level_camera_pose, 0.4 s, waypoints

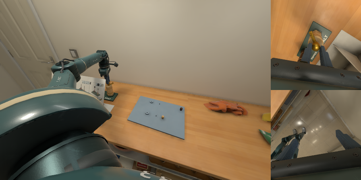R 636 194 -238, 0 100 1, 68 1 -73, 110. L -219 412 668, 2 100 2, -2 2 -100, 23. Base. Head 47 37. Camera 1445, 0 60 80, 100 0 0
R659548191500600501568501427110 L445603417502600502498502400023 B500500500 E500500

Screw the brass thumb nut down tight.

R659549190500600500568500427110 L445608418501600500436501423013 E496499
